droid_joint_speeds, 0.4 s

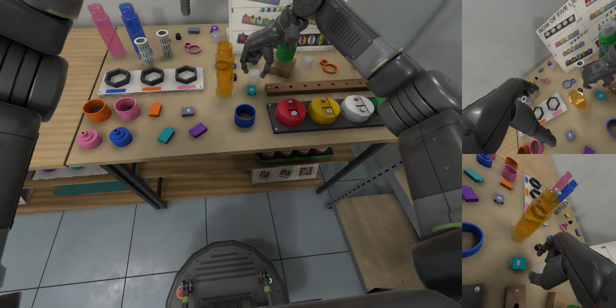R joints 91 29 -67 62 94 -71 -35, 663 -142 857, 0 0 -100, 46 89 0, 23, tips 15 20 124, 15 73 125, 6 43 75, -10 40 66, -22 39 60. L joints 104 6 -47 75 44 -111 46, 604 26 1077, 0 0 -100, -100 0 0, 96, tips 15 12 123, 21 -106 124, 4 -106 125, -13 -107 122, -28 -104 102. Torso joints 170. Base. Camera 160 -9 1232, 50 -7 -86, -10 -99 2

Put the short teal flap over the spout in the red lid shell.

[-0.12, 0.10, -0.10, 0.24, -0.01, 0.17, 0.08, 0.77, 0.000, 0.000, 0.000, 0.000, 0.000, 0.000, 0.000, 0.000, 0.000, 0.000, 0.000, 0.000, 0.000, 0.000, 0.000, 0.01, 0.00, 0.00, 0.00, 0.00, 0.00, 0.00, 0.00, 0.000, 0.000, 0.000, 0.000, 0.000, 0.000, 0.000, 0.000, 0.000, 0.000, 0.000, 0.000, 0.000, 0.000, 0.000, -0.002, 0.000, 0.000, 0.000]
